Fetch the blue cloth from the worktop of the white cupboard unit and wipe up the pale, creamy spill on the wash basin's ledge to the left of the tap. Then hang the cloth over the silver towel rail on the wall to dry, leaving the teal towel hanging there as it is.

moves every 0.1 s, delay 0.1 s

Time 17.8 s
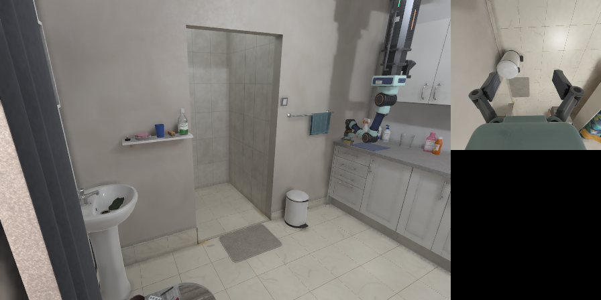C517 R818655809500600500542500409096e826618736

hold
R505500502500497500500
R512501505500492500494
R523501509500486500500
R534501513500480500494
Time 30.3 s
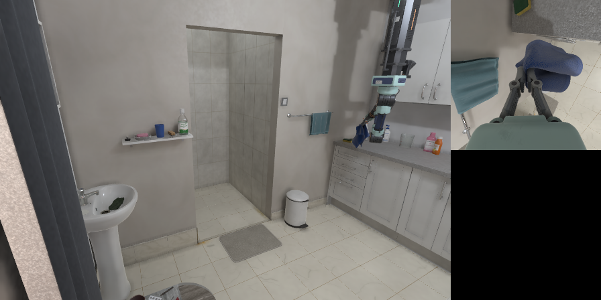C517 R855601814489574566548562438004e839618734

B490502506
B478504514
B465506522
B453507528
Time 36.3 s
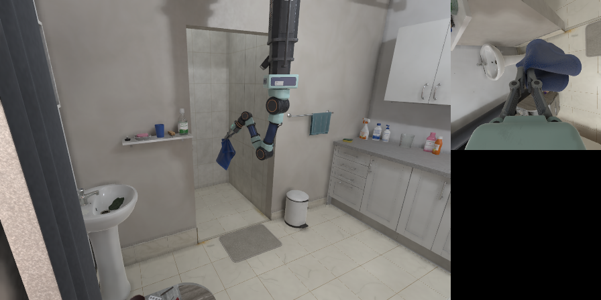C517 R499601672435574515576562521004e569618628

B498507505
B498514509
B495527517
B491540526
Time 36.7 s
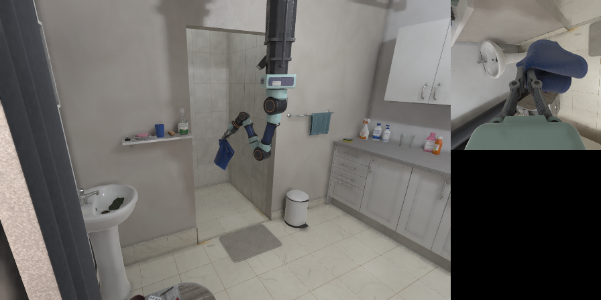C517 R493601669434574513575562523004e564618626

B489550532
B487557536
B485562540
B483564542
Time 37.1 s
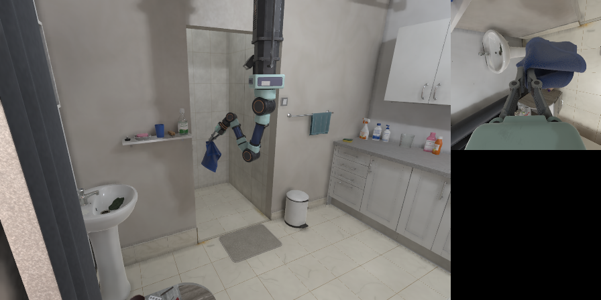C517 R467601654433574507572562530004e543618619

B484564542
B485561539
B488554535
B490547530
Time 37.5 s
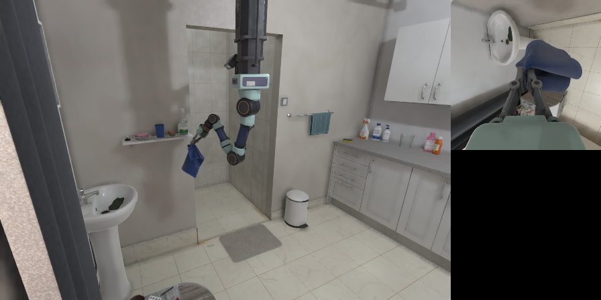C517 R436601631433574499568562539004e516618606

B492538525
B495526517
B497513509
B500507505
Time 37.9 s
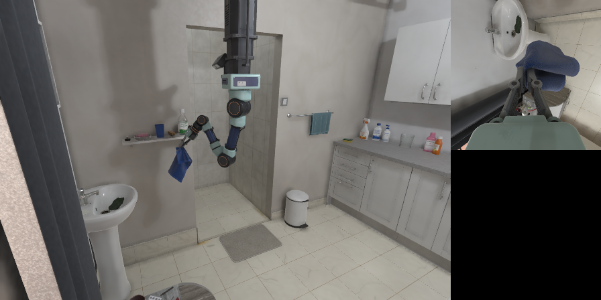C517 R421601618433574495566562543004e500618596

B502512507
B503524515
B501538523
B499549530
